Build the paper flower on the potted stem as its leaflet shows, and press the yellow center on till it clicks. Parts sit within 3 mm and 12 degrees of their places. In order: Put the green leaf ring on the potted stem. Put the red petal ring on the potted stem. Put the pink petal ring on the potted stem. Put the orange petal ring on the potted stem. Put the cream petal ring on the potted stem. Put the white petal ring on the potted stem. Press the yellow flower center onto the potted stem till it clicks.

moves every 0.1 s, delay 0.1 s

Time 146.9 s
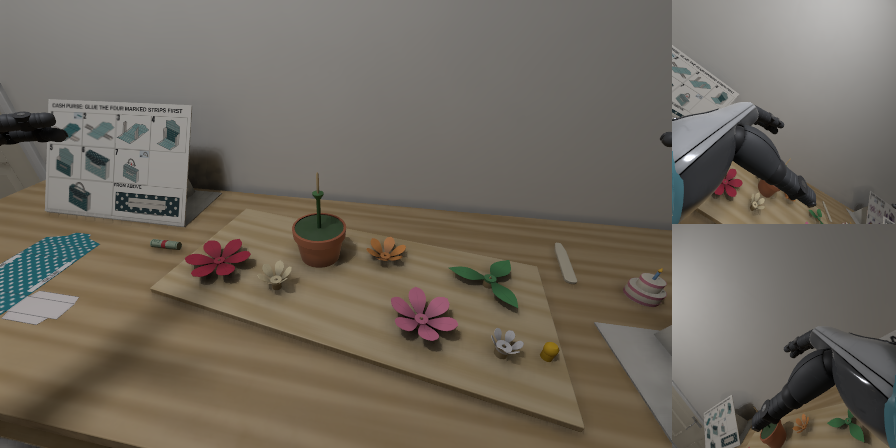C534 R573525302412503548546477586096t515488623i521606624m504606625e609598231 L430527313598504519518517403096t515512623i521394624m504394625e380591242

hold
Lm500502500
Li498500500m500519499
Li496500500m500544485
Li495500500m501556462
Lm502543456
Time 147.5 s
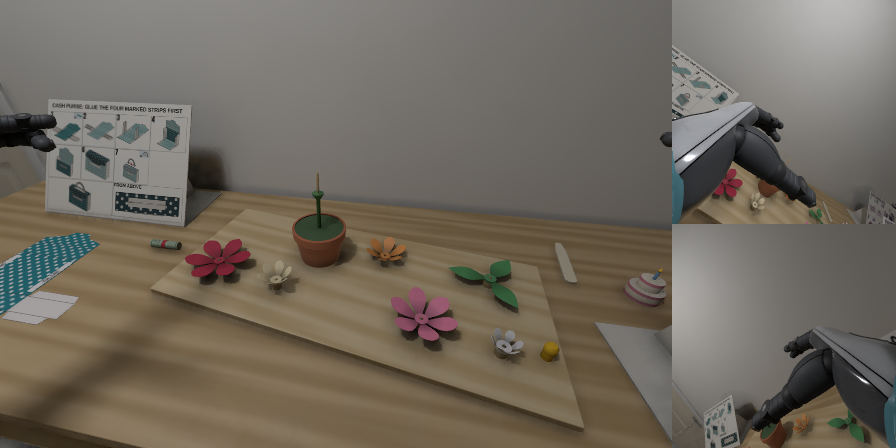C534 R573525302412503548546477586096t515488623i521606624m504606625e609598231 L430526313598504519518517403087t515512623i519395624m504426618e380591242

Li498500500m502519468
hold
Lm500501493
Lm500500495
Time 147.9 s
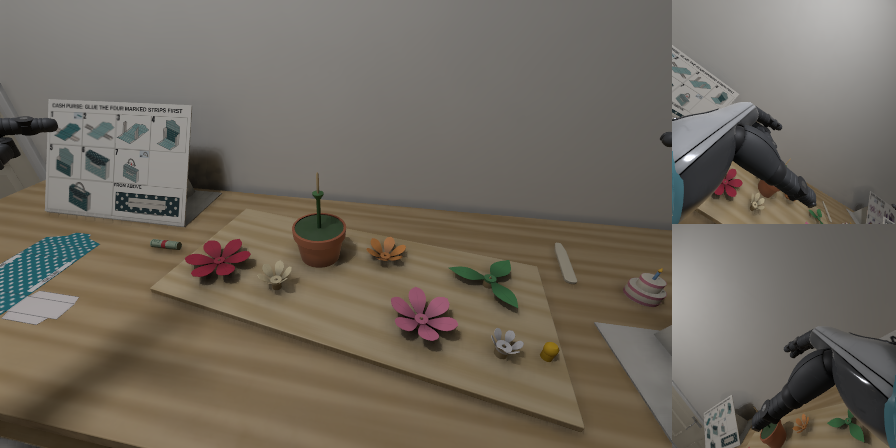C534 R573525302412503548546477586096t515488623i521606624m504606625e609598231 L430526313598504519518517403072t515512623i516395624m506456578e380591242

R500497499e502496497 L500497499
R500491498e506488492 L500491498e501494502
R499484498501500500500e507479488 L499484498501500500500e502488503
R499478498e507472488 L499478499e500481502
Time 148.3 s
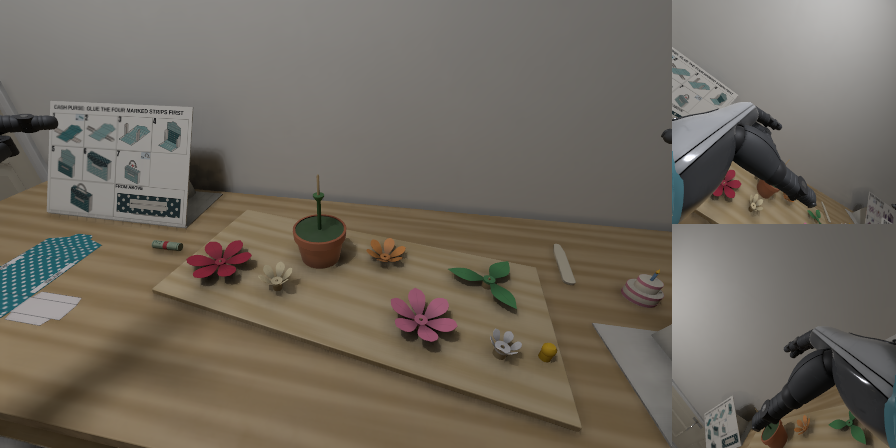C534 R573524303412502548546476586096t515488623i521606624m504606625e611597229 L430526314598504519518517403072t515512623i516395624m506456575e381592245

R500472499e508468490 L500473499e498475503
R500473499e506469492 L500474499e498475502
R500478500e503473492 L500478500e499478499
R500481500e501476492 L500480500e500479498
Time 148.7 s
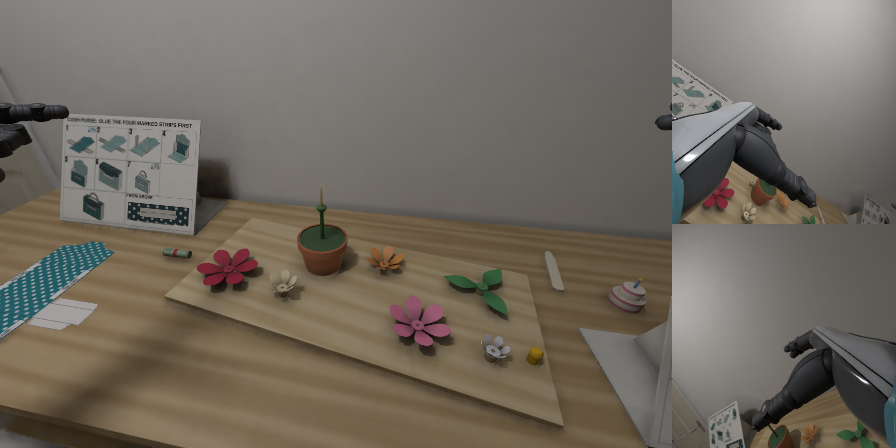C534 R574523307412502548546476586096t515488623i521606624m504606625e614595231 L431524318598504519518517403072t515512623i516395624m506456575e381592250

R501481500e500476493 L500480500e500479498
R500480501e501475493 L500480501e500479499
R500480501e501475493 L500480501e500479499
R500480501e501475493 L501480501e500479499
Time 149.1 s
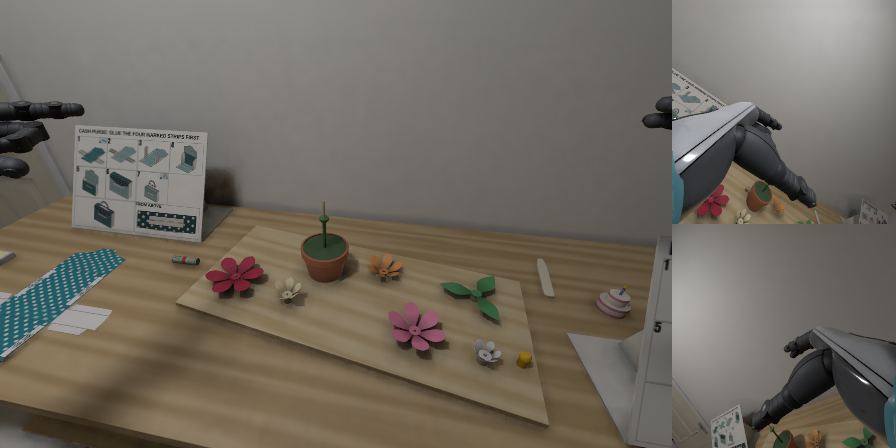C534 R575523311412502548546476586096t515488623i521606624m504606625e616593232 L432525322598504519518517403072t515512623i516395624m506456575e382592253

R501481501e501475493 L501481501e500479499
R501484501e500477492 L500484502e502482498
R500491502499500500500e500483490 L500491502499500500500e504488498
R500498502e501491493
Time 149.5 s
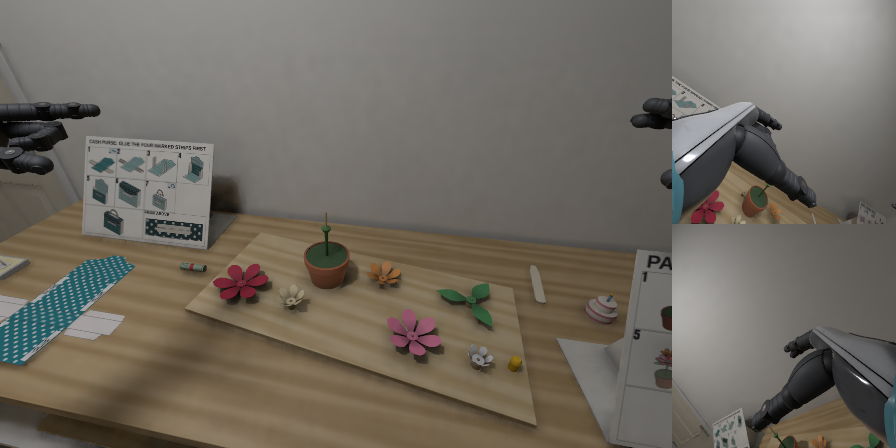C534 R576526316412502548546476586096t515488623i521606624m504606625e617591231 L433527327598504519518517403072t515512623i516395624m506456575e384592257

hold
hold
hold
hold
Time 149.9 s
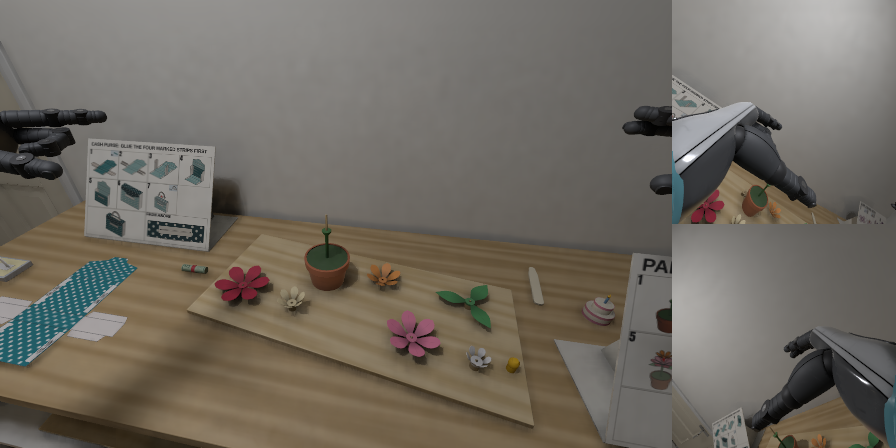C534 R577526316412503548546477586096t515488623i521606624m504606625e617591231 L433528328598504519518516403072t515512623i516395624m506456575e384593256

B501498502
B505489510
B512476523
B519463535
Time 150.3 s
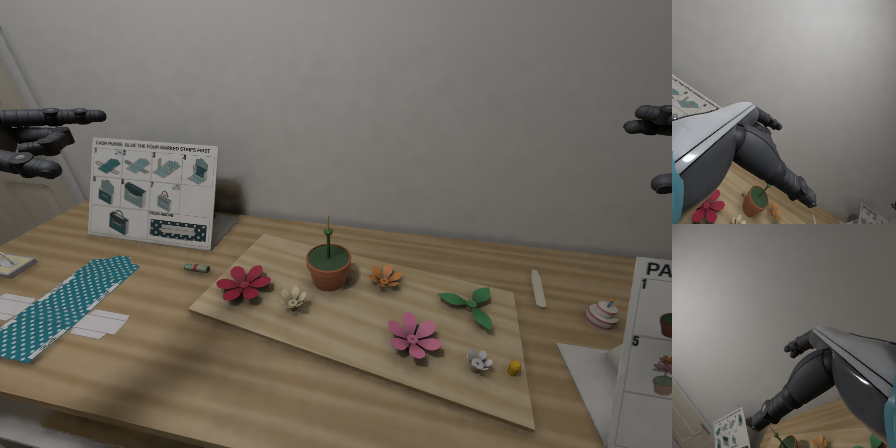C534 R577526316412503548546477586096t515488623i521606624m504606625e617591230 L433528328598504519518517403072t515512623i516395624m506456575e384593258

B523455543
B525452546
B524453545
B521459539
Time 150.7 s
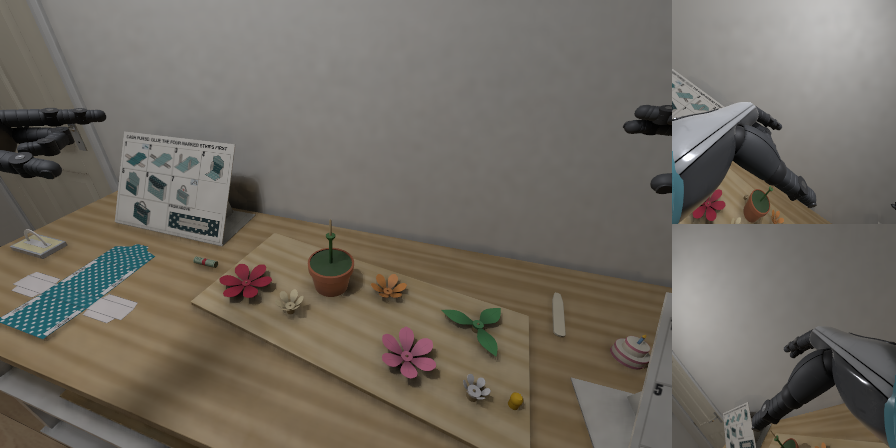C534 R576526316412503548546477586096t515488623i521606624m504606625e614591228 L433527327598504519518517403072t515512623i516395624m506456575e382593258

B515470530
B509484517
hold
hold
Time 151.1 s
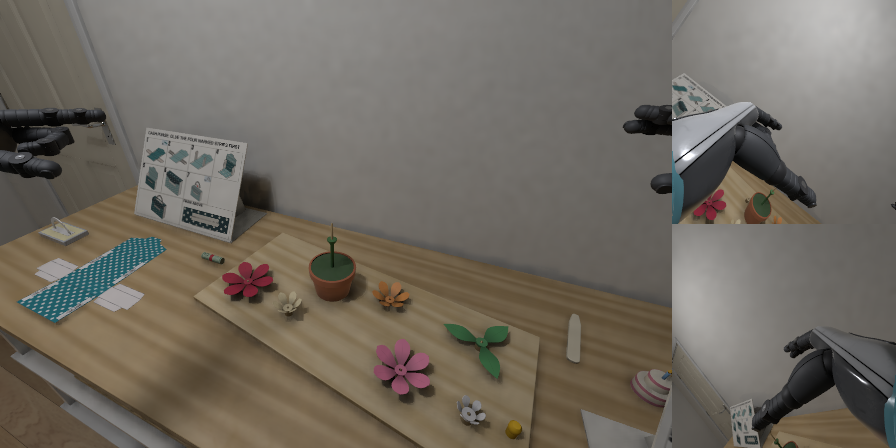C534 R576526316412503547546477586096t515488623i521606624m504606625e616591231 L433527327598504519518517403072t515512623i516395624m506456575e383593256

hold
hold
hold
hold
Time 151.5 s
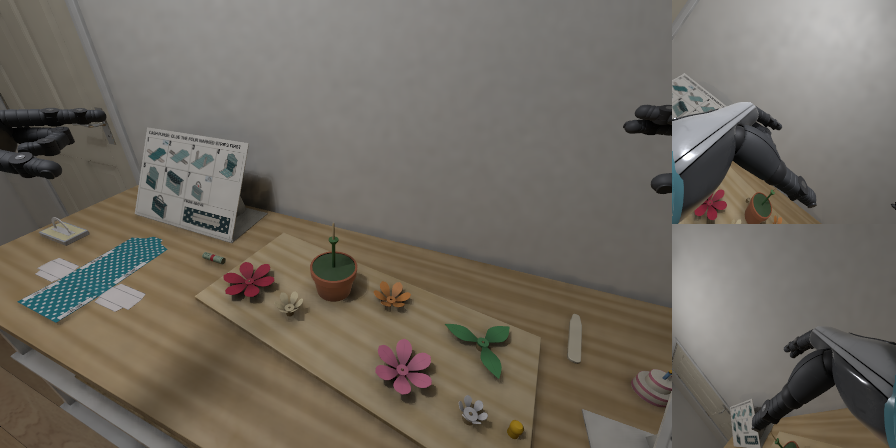C534 R576526316412503548546477586096t515488623i521606624m504606625e617591231 L433528327598504519518517403072t515512623i516395624m506456575e384593257

hold
L507502501500501501500t500495501i499504501
L516506503500502503500t500490501i499510501
L527510505500503505500t500488501i500511501
L537513506500505506500t500489500i500513497
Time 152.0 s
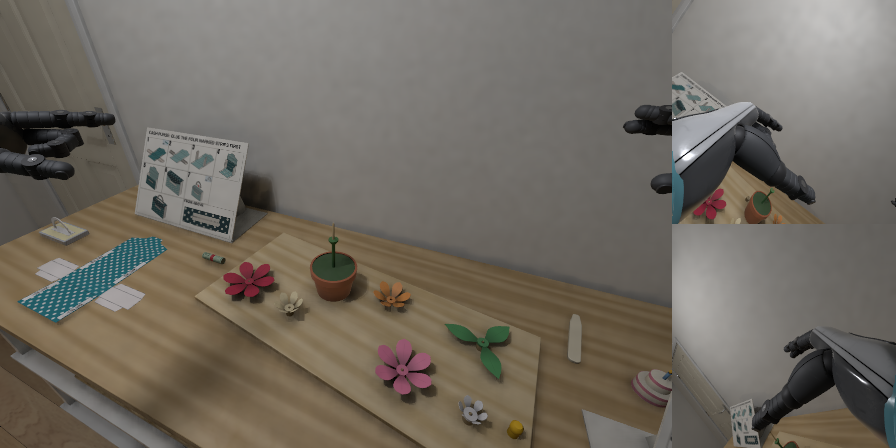C534 R576526316412503548546477586096t515488623i521606624m504606625e617591231 L436529328598506518517517403065t515508624i515399625m506456575e384592257

L546516508500506507500t500489494i500513489
L551518509500506508500t500488487i501514483
L552519509500506509500t500488484i501511486
L553519509500507509500t500491487i501510492
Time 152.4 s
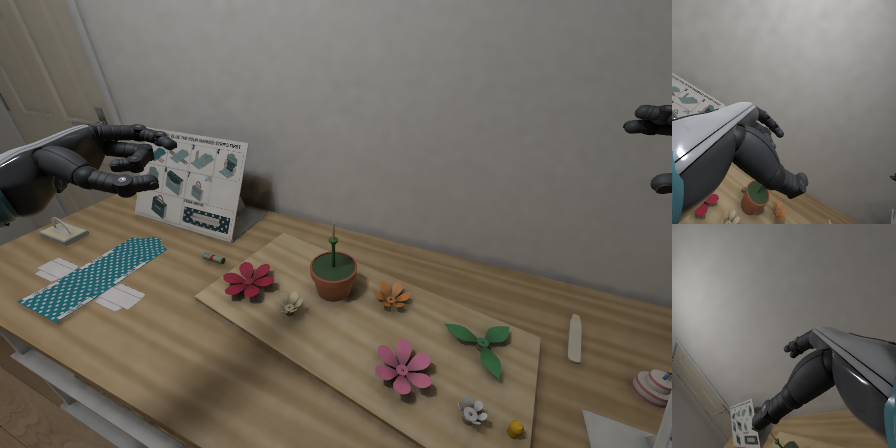C534 R576526316412503548546477586096t515488623i521606624m504606625e617591231 L458537331598518509505518402036t516490616i516421612m506456575e381585264

L553519509500507509500t501489493i500503498e503480532
L553519510500506509500i500504500e515491538
L553519510500506509500t500498499i500505499e527502541
L553519510500506508500t500495498i502512496m500500497
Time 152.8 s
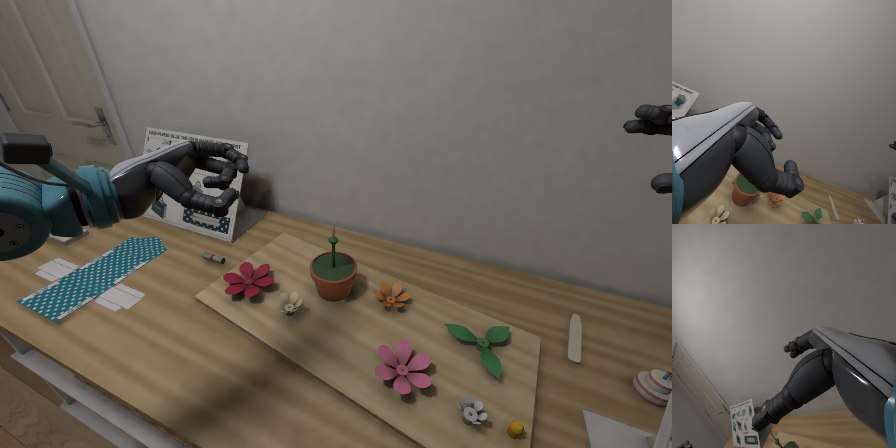C534 R576526316412503548546477586096t515488623i521606624m504606625e617591231 L477544334596529500494518402023t516479607i516426608m506456575e384580274

L554519510500506509500t500499500i500502500m500500499
L555519509500507509500t501500500i500500501
L555519509500507509500t501500501i499495502m500500502
L554519509500506509500
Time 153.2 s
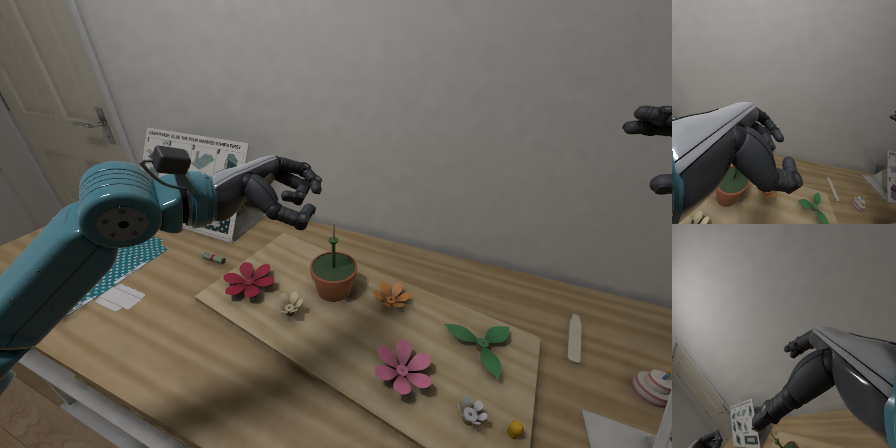C534 R576526316412503548546477586096t515488623i521606624m504606625e617591231 L500553337591541491482517403017t516477606i517432607m506456573e401583291

L554519510501506509500
L555519510500506509500
L555519509500506509500
L555519509500507509500
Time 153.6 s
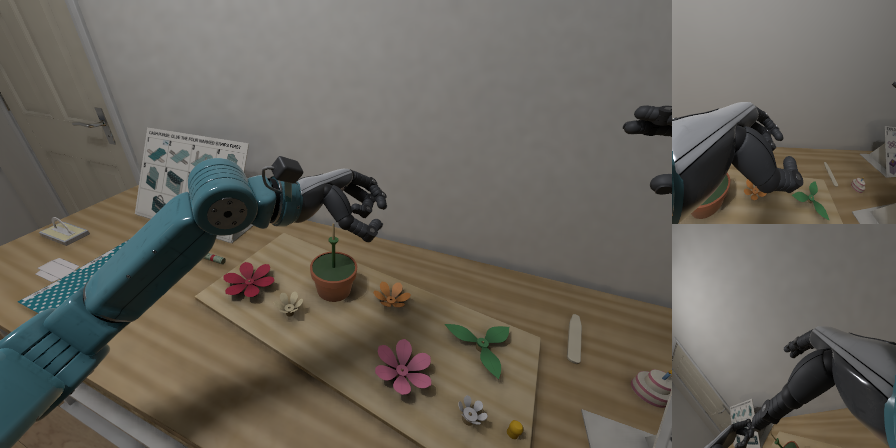C534 R576526316412503548546477586096t515488623i521606624m504606625e617591231 L523562341583552482471514405018t517476607i517430608m506456574e421583302

L555519509500507509500
L555519509500506509500
L554520509501506509500
L552521509501506508500
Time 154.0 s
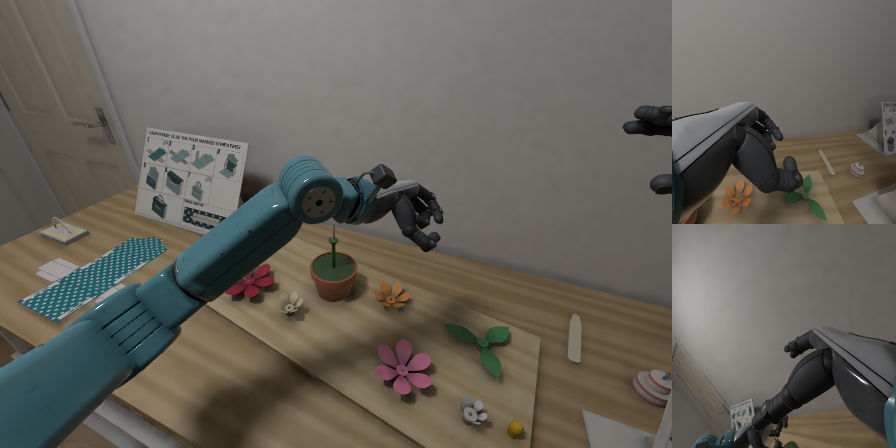C534 R576526316412503548546477586096t515488623i521606624m504606625e617591231 L548572344572564473459509409018t517476607i517430608m506456575e447577308

L544526507500505508500
L535532505500504507500
L522540504500504505500
L511546503500503504500
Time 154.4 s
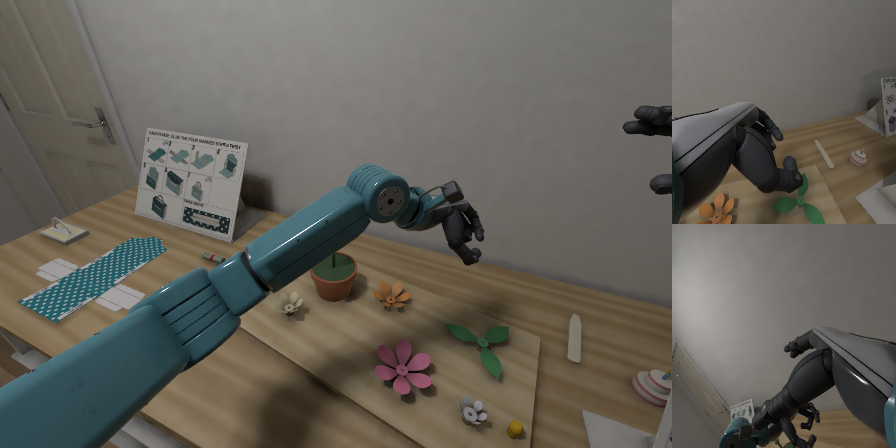C534 R576526316412503548546477586096t515488623i521606624m504606625e617591231 L563582346563571469451505413018t517476607i517430608m506456575e460574307

L505551501500502504500
L502551500500502504500e506513493
L501548500500502503500e504510494
L500543500500502503500e504505496
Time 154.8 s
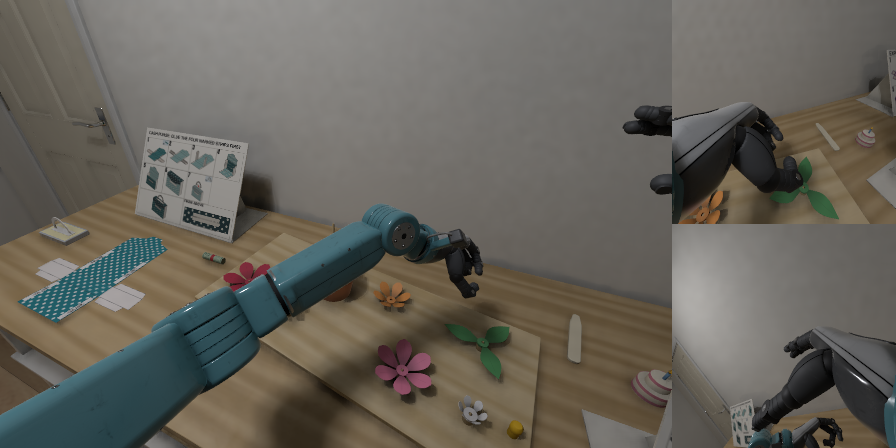C534 R577526316412503548546477586096t515488623i521606624m504606625e617591231 L566603347557575466447501415018t517476607i517430608m506456575e465578304

L500532500500502502500e504500498
L500521500e503498500
L500511501e501498500
L500504501500500501500e501499500
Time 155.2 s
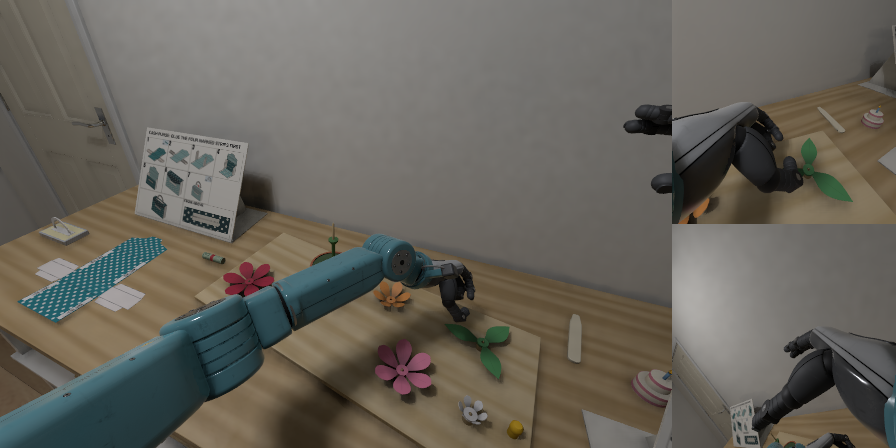C534 R576526316412503548546477586096t515488623i521606624m504606625e617591231 L566617347554576464445500416018t517476607i517430608m506456575e467579302

L500500500
hold
L500500500
L502504498
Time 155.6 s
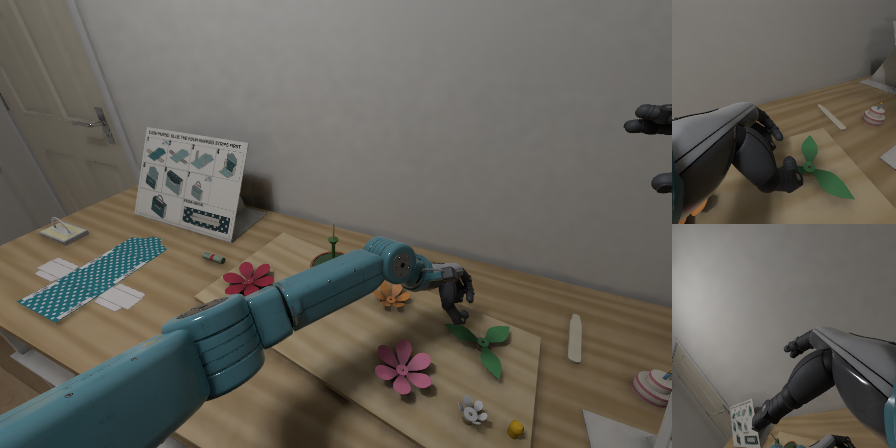C534 R576526316412503548546477586096t515488623i521606624m504606625e617591231 L566618347553577464445499416018t517476607i517430608m506456575e467579302

L505509496e504500498
L508516493e507500497
L511520492e511500495
L511522491e513502493
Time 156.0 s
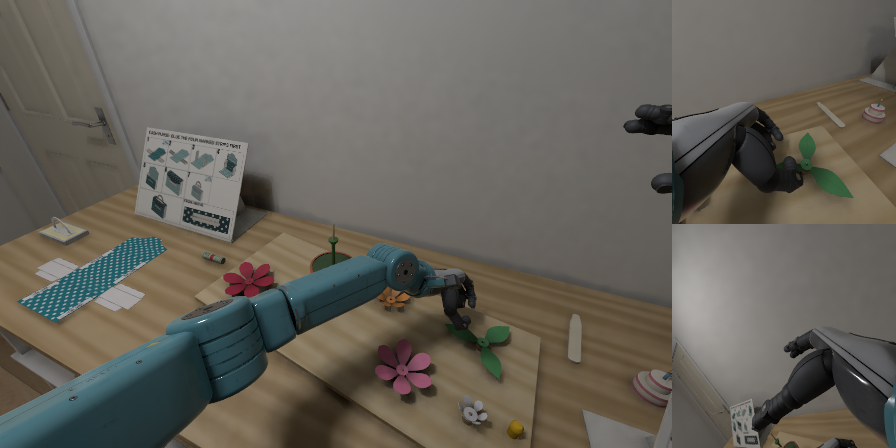C534 R576526316412503548546477586096t515488623i521606624m504606625e617591231 L569623345553577464445499416018t517476607i517430608m506456575e470579301

L509522493501501500500e513501493
L506520495e512501493
L503516498e510500494
L501511499e507500496
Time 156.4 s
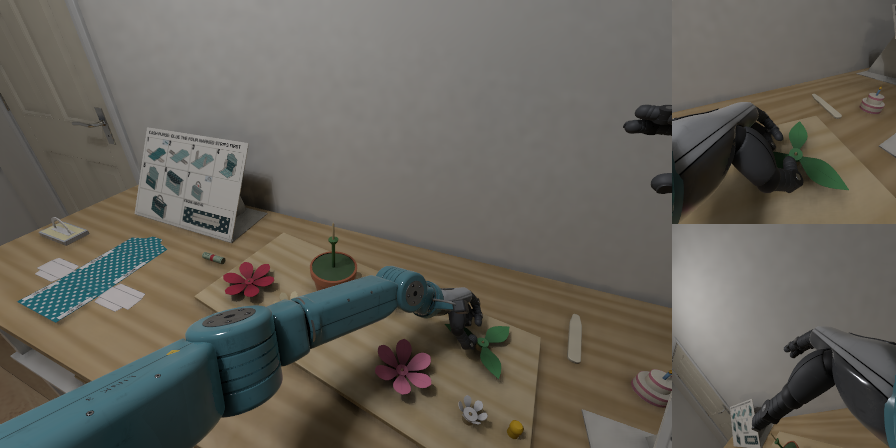C534 R576526316412503548546477586096t515488623i521606624m504606625e617591231 L572631342553577464444500417018t517476607i517430608m506456575e474579299

L501506500e504499498
Le502500499
L500501501
hold
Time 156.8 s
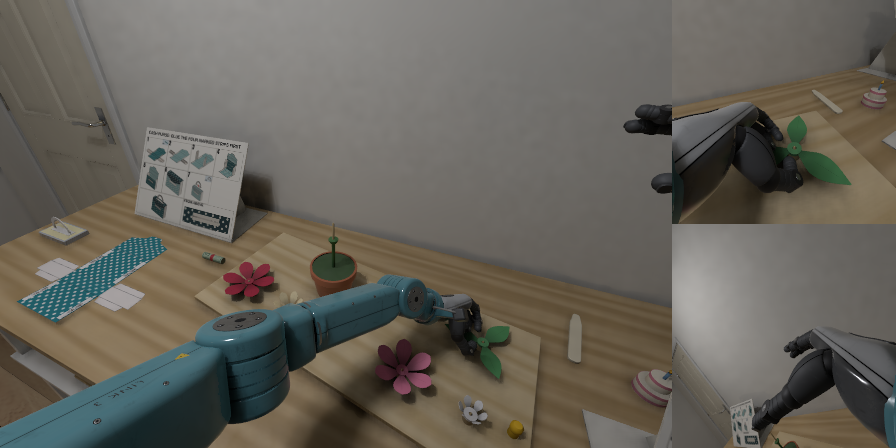C534 R576526316412503548546477586096t515488623i521606624m504606625e617591231 L572634342553577464444500417018t517476607i517430608m506456575e477579297

hold
Lt500497500i500503500
Lt500495500i500505500
L500500499
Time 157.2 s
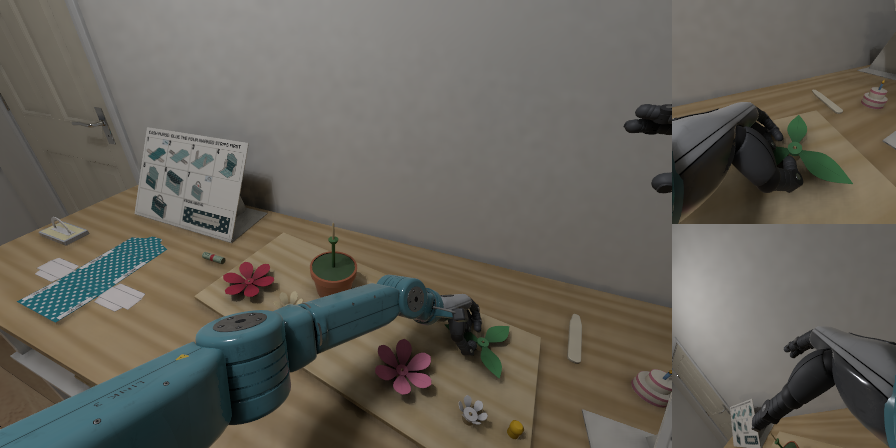C534 R576526316412503548546477586096t515488623i521606624m504606625e617591231 L572634342553577464444500417015t517474607i517432608m506456575e477579297

Li500505500
Li500505500
Lt500499500i500505500
Lt501498500i501505500
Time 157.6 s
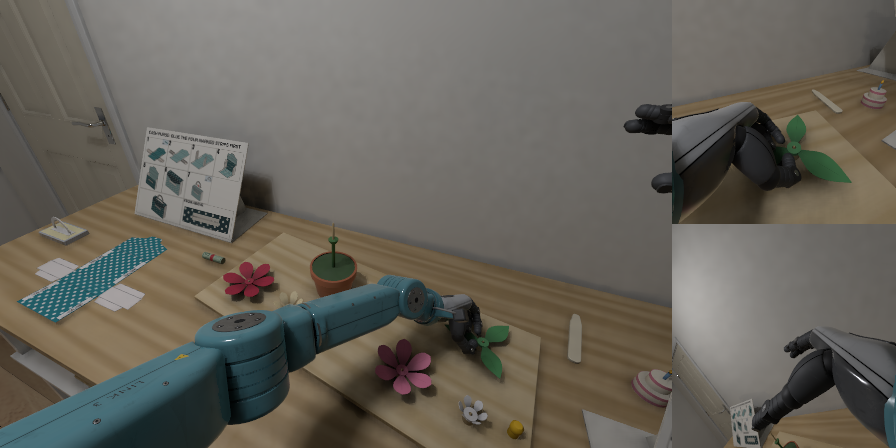C534 R576526316412503548546477586096t515488623i521606624m504606625e617591231 L572634342553577464444500417010t517471607i518437608m506456574e476580298

Lt501497500i501505500
Lt500496500i500505500
Lt500496500i501505500
Lt500496500i501505500
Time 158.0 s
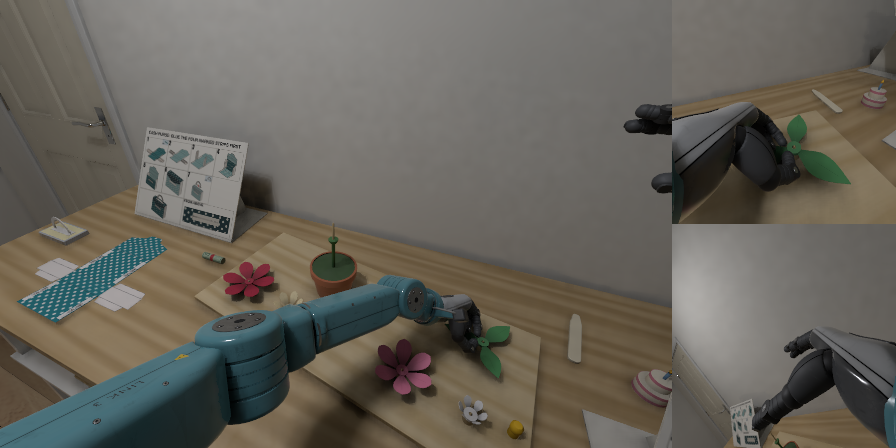C534 R576526316412503548546477586096t515488623i521606624m504606625e617591231 L572634342553577464444500417003t518468607i518442608m506456574e476580298

Lt500500499i500501499
Lt500499498i500503498m500500499
Lt500498497i500504497m500500497
hold
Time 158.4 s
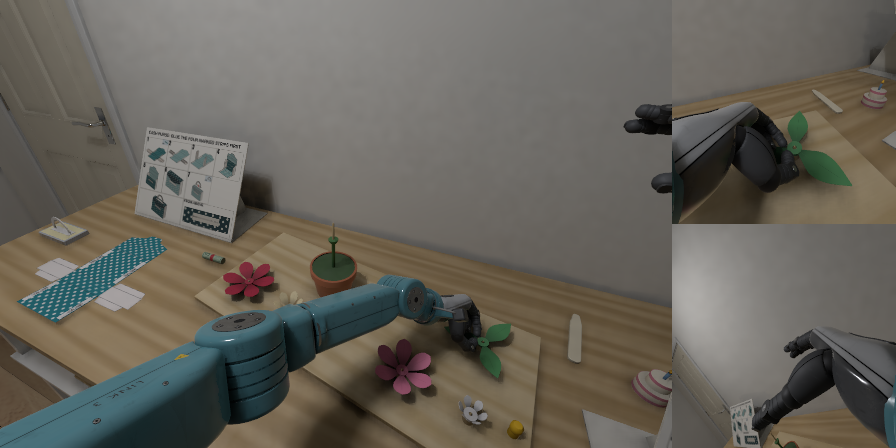C534 R576526316412503548546477586096t515488623i521606624m504606625e617591231 L572634342553577464444500417002t518467606i519444608m506456573e476580298

Lt500497499i501504498m500500497
L500500500m500500497
Lm500500497
Lm500500497
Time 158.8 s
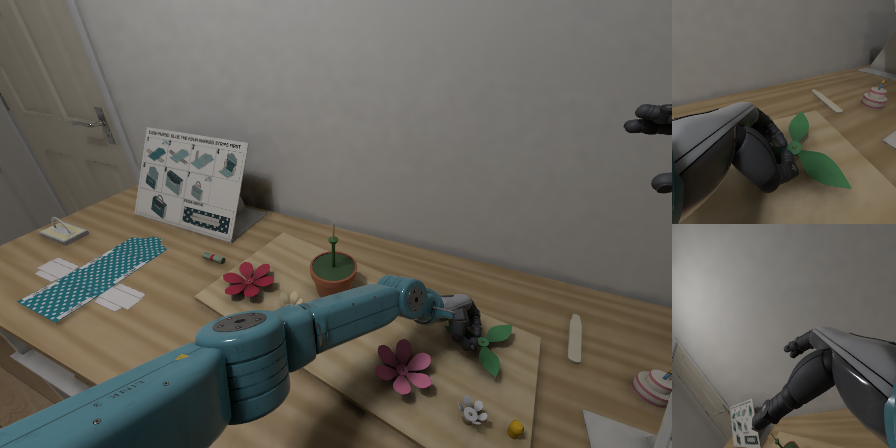C534 R576526316412503548546477586096t515488623i521606624m504606625e617591231 L572634342553577464444500417001t518466606i519444608m506456570e477580298

hold
Lm500500497
L500498500e498496503
L500496500e497494504
L500494500t501497498i501505498m500499498
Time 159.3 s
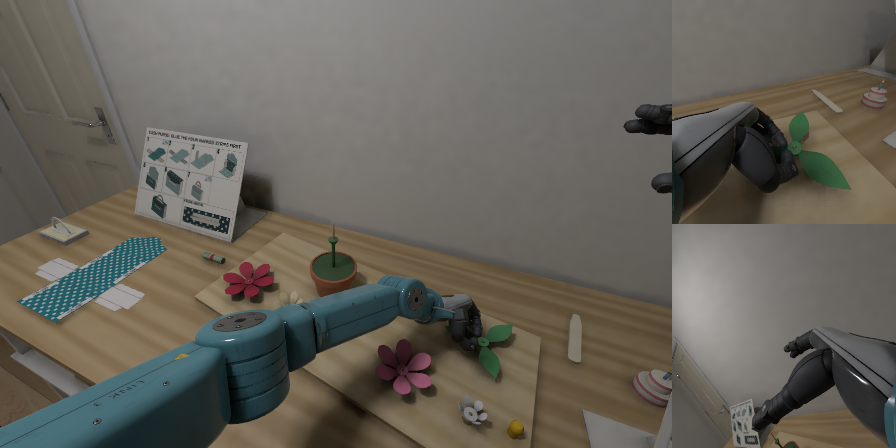C534 R576526316412503548546477586096t515488623i521606624m504606625e617591231 L572634342553577464444500417001t518466607i519444608m506456566e476579298

L500493500
L500491500
L500489500
L500487500
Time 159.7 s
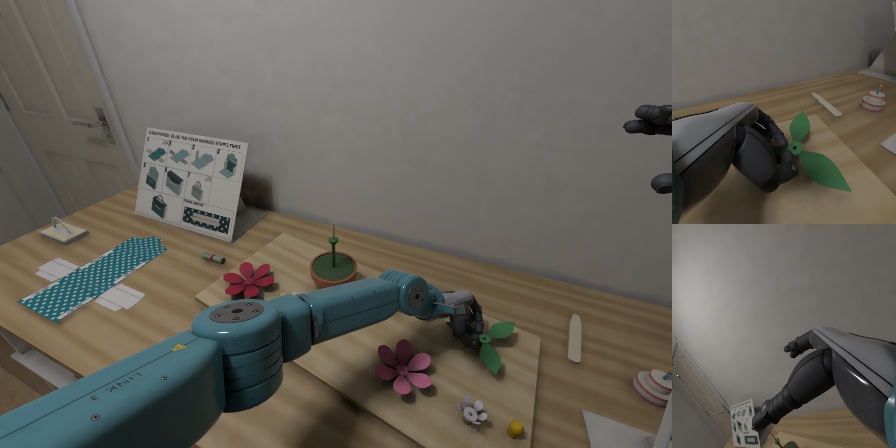C534 R577526316412503548546477586096t515488623i521606624m504606625e617591231 L572631342553577465444500417002t518466607i519444608m506455564e475577300

L500485500
L500490500
hold
hold
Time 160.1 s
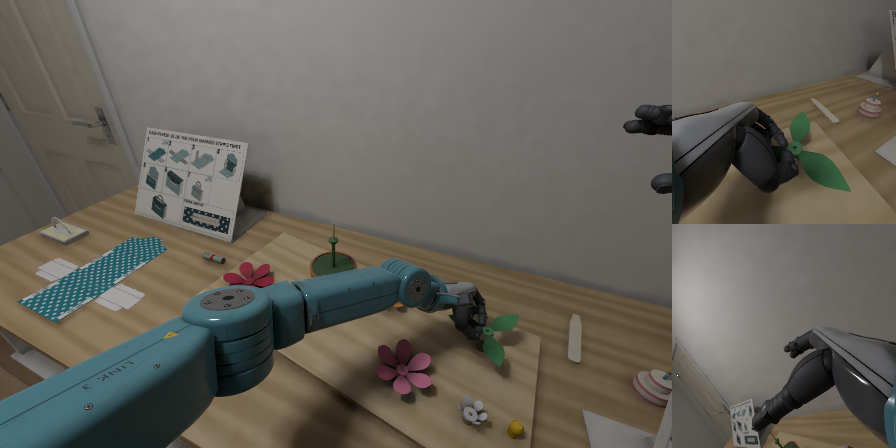C534 R576526316412503548546477586096t515488623i521606624m504606625e617591231 L572626342553577465444500417002t518466607i519444608m506455564e472575302

L496495501500498500500
L491490504499496500500
L485482507499493501500
L480476509499490502500
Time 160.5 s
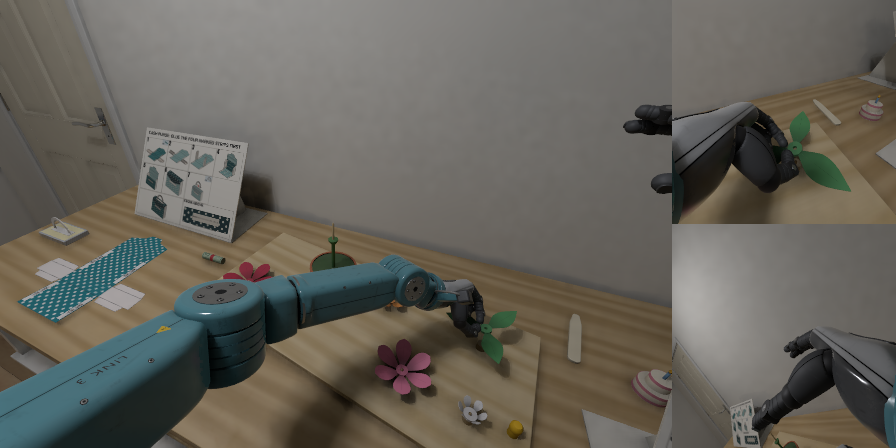C534 R577526316412503548546477586096t515488623i521606624m504606625e617591231 L570623343554577466448499415002t518466607i519444608m506455564e467572306

L474468513499488502500e468472517
L470465515499486502500
L468463515499485502500
L469462515499484503500
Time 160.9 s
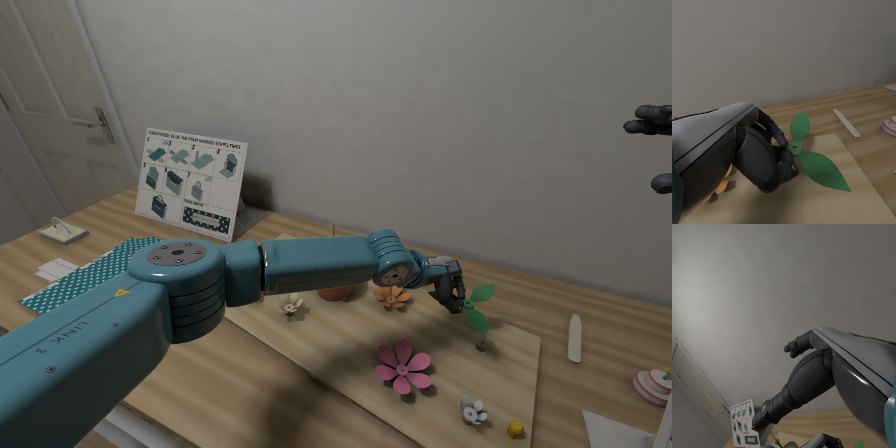C534 R577526316412503548546477586096t515488623i521606624m504606625e617591231 L560611349557578475462498408002t518466607i519444608m506455564e456563311

L469461515498484503500
L469463515498485503500
L468467516499485503500e481477503
L467471517499485503500e481478501
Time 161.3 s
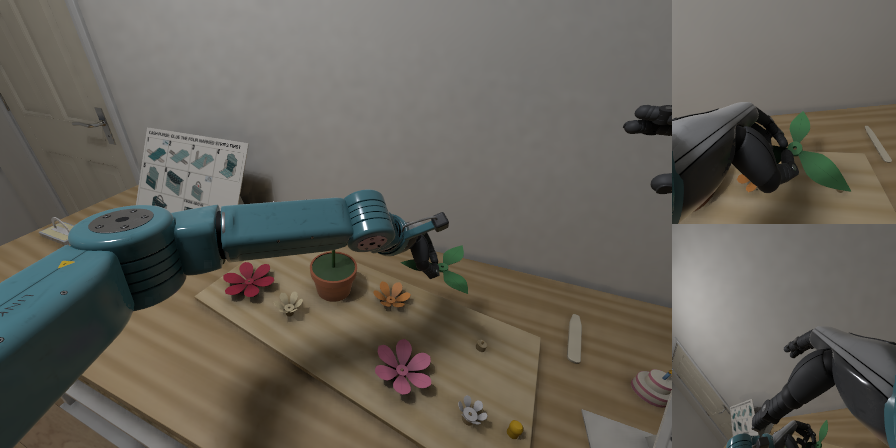C534 R577526316412503548546477586096t515488623i521606624m504606625e617591231 L545594356558580489487495401002t518466607i519444608m506455564e443552314

L466479519499485503500e483484500
L464485521499485502500e483489499
L462493522499485502500e484493499
L461496523499485503500e485494499
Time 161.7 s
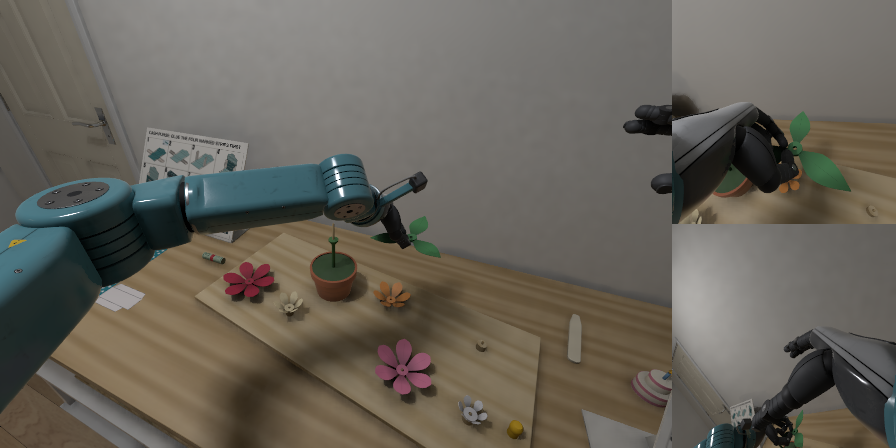C534 R577526316412503548546477586096t515488623i521606624m504606625e617591231 L530585366557582501510494401002t518466607i519444608m506455564e436547314

L461499523499485503500e487496499
L461499524499485503500e487496498
L461498524499485503500
L461498523499485503500
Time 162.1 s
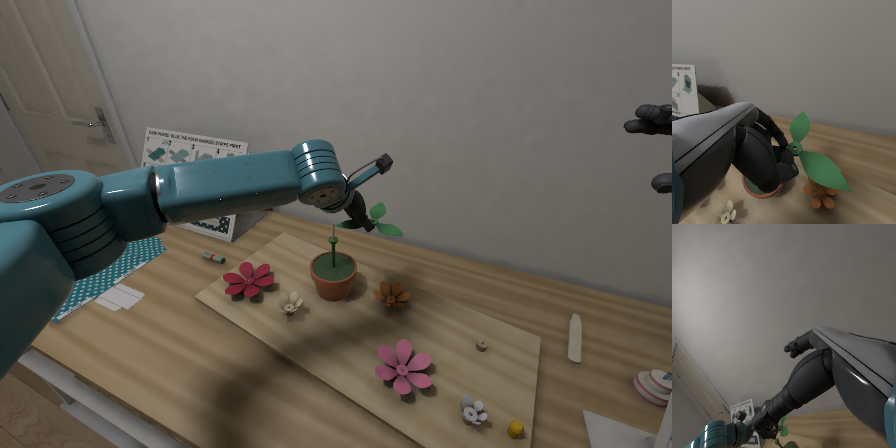C534 R576526316412503548546477586096t515488623i521606624m504606625e617591231 L513584376552584512532493405002t518466607i519444608m506455564e430545313

L465499521499487503500
L470499518500488502500
L478499514500491502500
L484499509500494501500
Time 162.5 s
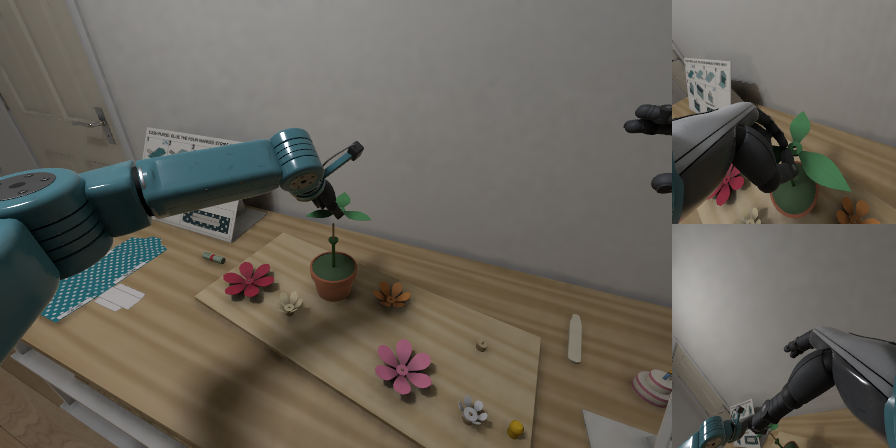C534 R576526316412503548546477586096t515488623i521606624m504606625e617591231 L501584384547586519547494412002t518466607i519444608m506455564e428545313

L492500505
L497500502500499500500
hold
hold
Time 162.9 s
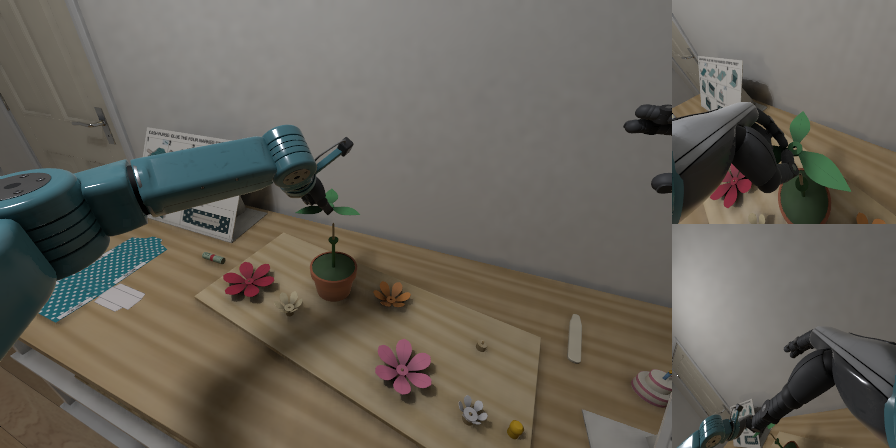C534 R576526316412503548546477586096t515488623i521606624m504606625e617591231 L496584387545587522552494415002t518466607i519444608m506455564e427545313

L503502494500500501500e500496500
L505505488
L505507486
L503507488500499501500
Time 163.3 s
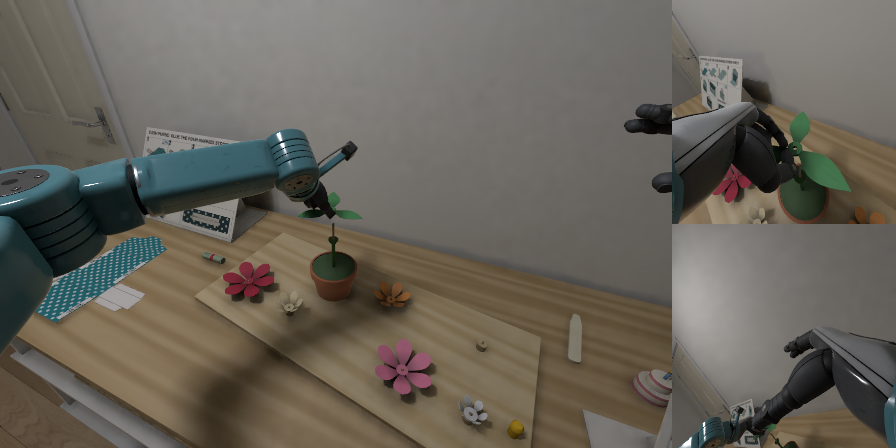C534 R576526316412503548546477586096t515488623i521606624m504606625e617591231 L498585383544587522552495415002t518466607i519444608m506455564e427544313

L502506492
L503506495
L501506498
L500506499
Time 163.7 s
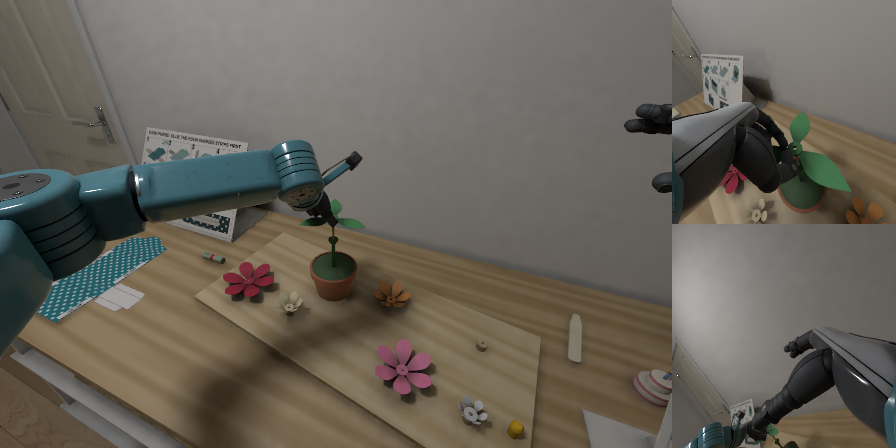C534 R576526316412503548546477586096t515488623i521606624m504606625e617591231 L498588381543587522553495415002t518466607i519444608m506455564e427545313

L500504500
L500503500
L500503500
L500503500
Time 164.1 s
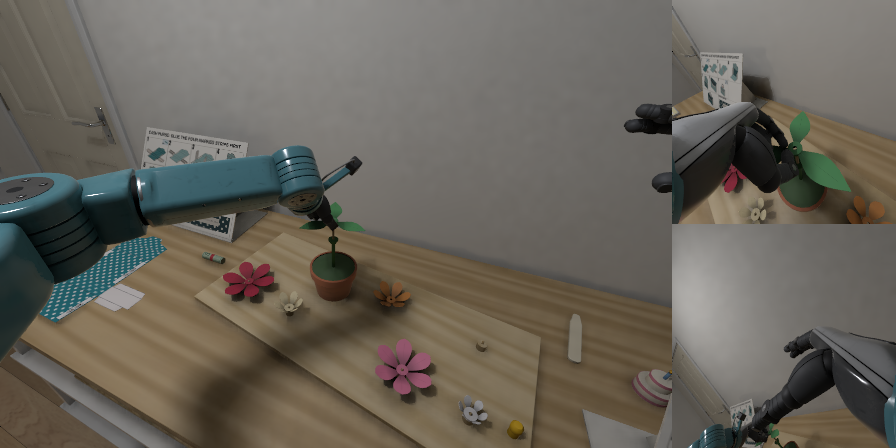C534 R576526316412503548546477586096t515488623i521606624m504606625e617591231 L498589380543587522553495415002t518466607i519444608m506455564e427546313

L500503500
L500503500
L500504500
L500505500
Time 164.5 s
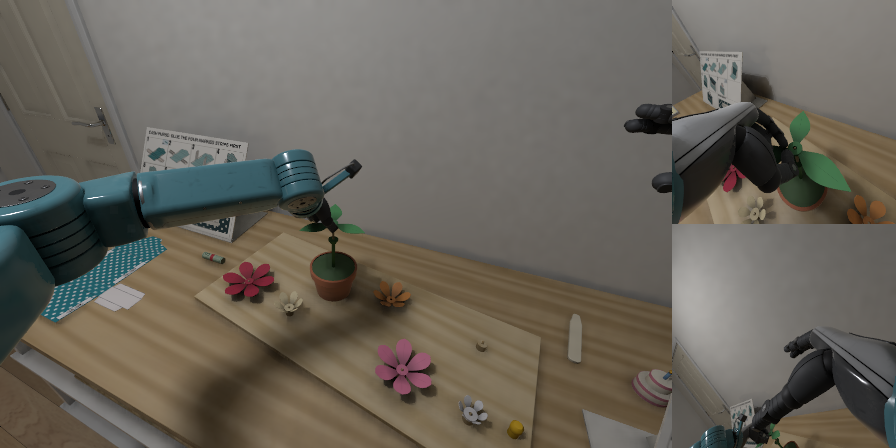C534 R576526316412503548546477586096t515488623i521606624m504606625e617591231 L498591380543587522553495415002t518466607i519444608m506455564e427547313

L500506500
L500508500
L500509500
L500509500
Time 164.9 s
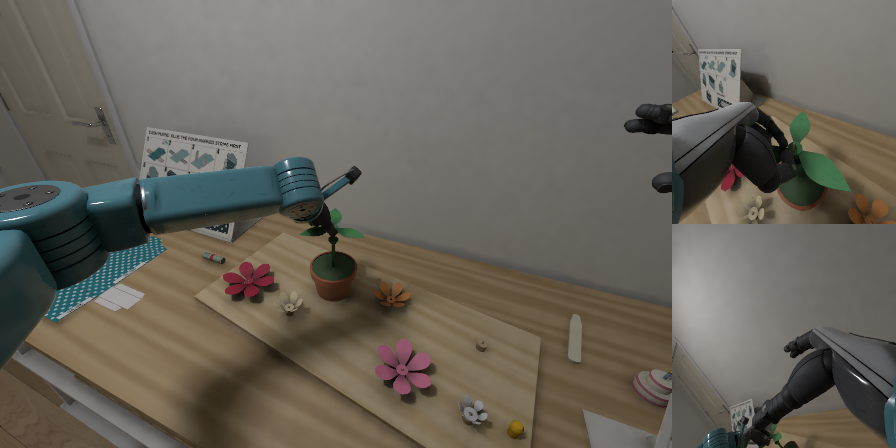C534 R576526316412503548546477586096t515488623i521606624m504606625e617591231 L498594380543587522553495415002t518466607i519444608m506455564e427548313

L500509500
L500510500
L500510500
L500508500
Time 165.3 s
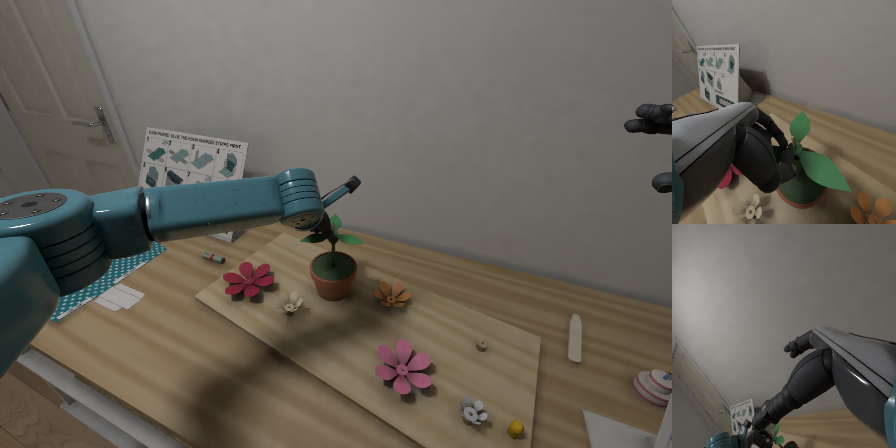C534 R576526316412503548546477586096t515488623i521606624m504606625e617591231 L498598380543587522553495415002t518466607i519444608m506455564e427550313

L500505500
hold
hold
hold
L500501500t501498500i500503499
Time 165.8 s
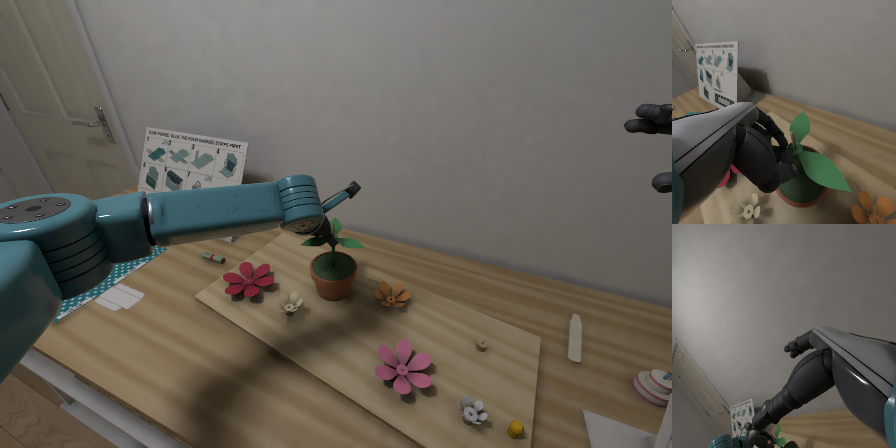C534 R576526316412503548546477586096t515488623i521606624m504606625e617591231 L498599380543587522553495415002t518466607i519444608m506455564e427551313

Lt499500500i500501500
Lt500501500i500499500
Lt500502500i500498500
Lt500503501i500497500
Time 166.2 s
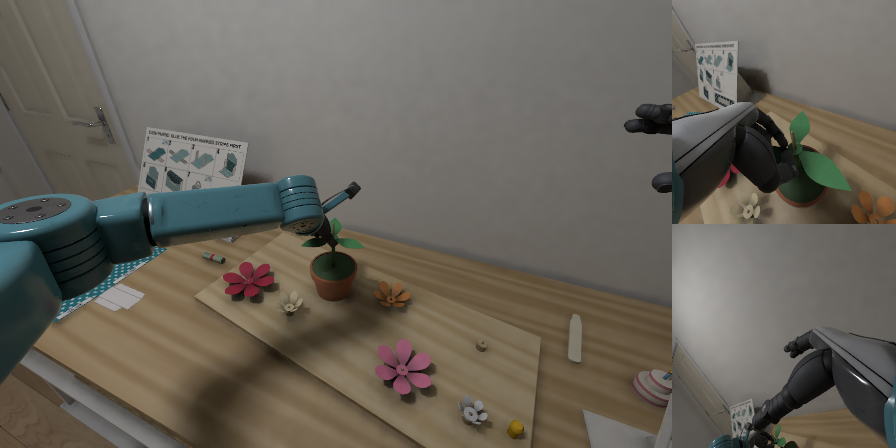C534 R576526316412503548546477586096t515488623i521606624m504606625e617591231 L498600380543587522553495415002t518467607i519444608m506455564e427551313

L500499500t500506500i499492500m500501503
L500498500t499510500i498487499m500501506
L500498500t499514500i498484499m500501507e500495500
L500496500t497514505i497483503m500500506
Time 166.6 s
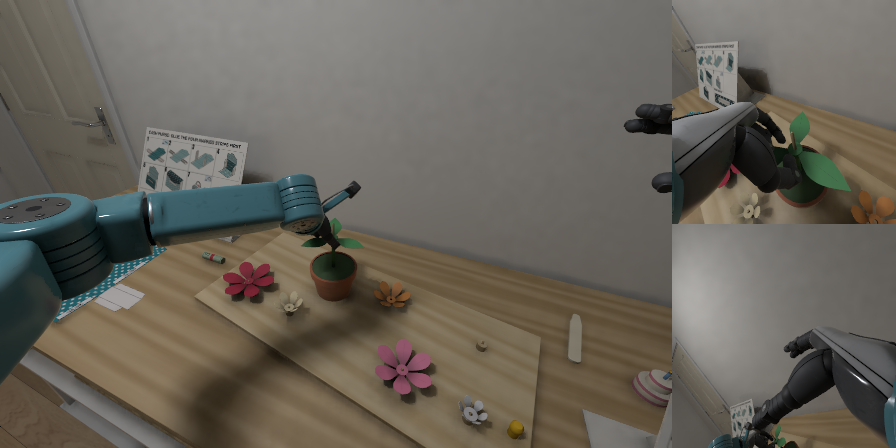C534 R576526316412503548546477586096t515488623i521606624m504606625e617591231 L498599380543587522553495415015t517475607i518434608m506456568e427551313

L500493500t497514510i498487507m500500504
L500487500t498507506i499491507
L500480500t500504503i500495505
L500474500i500498502m500500501
